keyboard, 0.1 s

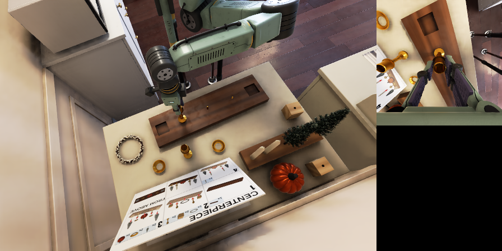R -111 601 313, 0 100 0, -2 0 100, 26. Base. Camera 754, -11 93 36, 99 12 0

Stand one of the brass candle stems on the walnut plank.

> e7 x10
